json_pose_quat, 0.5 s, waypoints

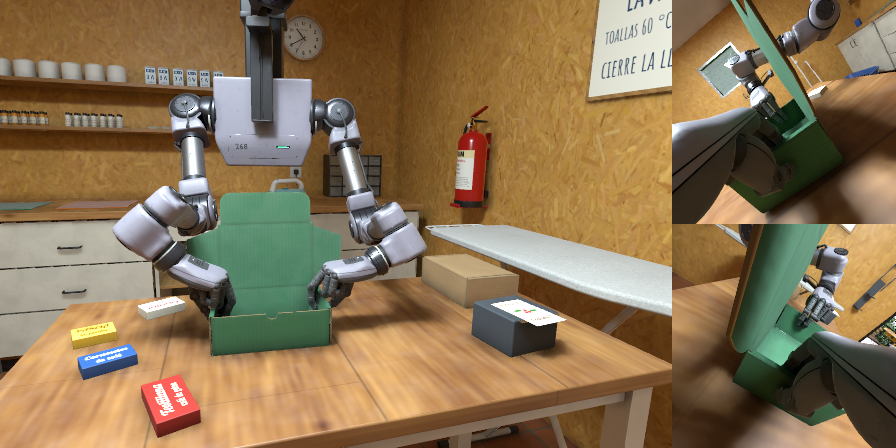R 525 -62 50, -9 8 -99, -12 99 9, 3, tips 13 40 123, 21 58 125, 5 58 125, -12 43 56, -28 40 51. L 496 162 52, 5 -41 -91, -12 90 -41, 10, tips 15 -39 122, 22 -64 125, 5 -64 125, -12 -43 56, -28 -40 51. Base. Camera 1334 123 380, -98 8 -17, 7 100 2
{"right": {"position": [0.525, -0.062, 0.050], "rotation": [0.042, 0.060, -0.996, -0.045], "gripper": 0.003, "thumb": [0.013, 0.040, 0.123], "index": [0.021, 0.058, 0.125], "middle": [0.005, 0.058, 0.125], "ring": [-0.012, 0.043, 0.056], "little": [-0.028, 0.040, 0.051]}, "left": {"position": [0.496, 0.162, 0.052], "rotation": [0.014, -0.066, 0.975, -0.212], "gripper": 0.010, "thumb": [0.015, -0.039, 0.122], "index": [0.022, -0.064, 0.125], "middle": [0.005, -0.064, 0.125], "ring": [-0.012, -0.043, 0.056], "little": [-0.028, -0.040, 0.051]}, "base": [0.000, 0.000, 0.000]}

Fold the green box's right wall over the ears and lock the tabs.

{"right": {"position": [0.523, -0.064, 0.042], "rotation": [0.045, 0.058, -0.996, -0.042], "gripper": 0.000, "thumb": [0.019, 0.068, 0.109], "index": [0.020, 0.041, 0.117], "middle": [0.005, 0.043, 0.117], "little": [-0.027, 0.039, 0.052]}, "left": {"position": [0.495, 0.160, 0.050], "rotation": [0.005, -0.071, 0.996, -0.048], "gripper": 0.000, "thumb": [0.019, -0.062, 0.111], "index": [0.021, -0.047, 0.119], "middle": [0.005, -0.049, 0.118]}}
